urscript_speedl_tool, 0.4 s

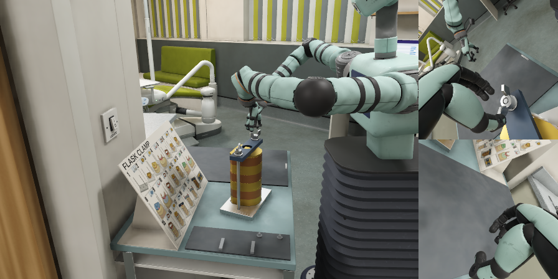R 192 516 1487, 0 100 0, -82 0 -57, 21, tips 13 16 91, 14 63 91, 6 36 63. L 138 366 1090, 0 100 0, -22 0 -98, 32, tips 12 -17 104, 18 -62 105, 4 -62 105. Base. Camera 1396, -1 35 94, 100 4 0

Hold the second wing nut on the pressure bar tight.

speedl(in_tool([0.001, 0.000, -0.001, 0.00, 0.00, 0.00]), a=5) # right
rq_move(186) # right
set_thumb([0.000, 0.000, 0.000]) # right
set_index([0.000, 0.000, 0.000]) # right
set_middle([0.000, 0.000, 0.000]) # right
speedl(in_tool([-0.038, 0.140, -0.020, 0.00, 0.00, -0.63]), a=5) # left
rq_move(183) # left
set_thumb([0.003, -0.021, -0.002]) # left
set_index([0.000, 0.014, -0.002]) # left
set_middle([0.000, 0.006, -0.002]) # left
set_base([0.000, 0.000, 0.000])
